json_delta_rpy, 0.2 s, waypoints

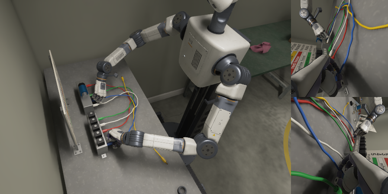R 610 -197 33, 55 -5 -83, -2 100 -7, 0, tips 18 37 105, 19 53 107, 7 44 64, -10 41 57, -21 40 52. L 607 123 36, 55 1 -84, -2 100 0, 0, tips 18 -37 105, 19 -54 107, 7 -45 62, -10 -42 56, -22 -42 50. Base. Camera 716 613 1026, -32 -56 -76, -91 40 9

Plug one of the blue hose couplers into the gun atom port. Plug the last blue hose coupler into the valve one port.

{"right": {"position": {"x": 13.3, "y": -1.6, "z": 2.3}, "rotation": {"roll": -5.9, "pitch": -0.4, "yaw": 0.0}, "thumb": {"thumb_x": 1.6, "thumb_y": 18.3, "thumb_z": -9.9}, "index": {"index_x": 3.8, "index_y": -17.4, "index_z": -12.0}, "middle": {"middle_x": 0.0, "middle_y": 0.5, "middle_z": -1.1}, "ring": {"ring_x": -1.0, "ring_y": 0.9, "ring_z": -0.8}, "little": {"little_x": 0.2, "little_y": 0.5, "little_z": -0.5}}, "left": {"position": {"x": 4.1, "y": -0.1, "z": 0.5}, "rotation": {"roll": -0.1, "pitch": 0.0, "yaw": 0.1}, "thumb": {"thumb_x": 2.4, "thumb_y": -17.7, "thumb_z": -10.4}, "index": {"index_x": 3.9, "index_y": 16.3, "index_z": -11.0}, "middle": {"middle_x": 0.0, "middle_y": 0.7, "middle_z": 0.7}, "ring": {"ring_x": -0.5, "ring_y": 0.5, "ring_z": 0.4}, "little": {"little_x": 0.3, "little_y": 0.0, "little_z": -0.1}}}
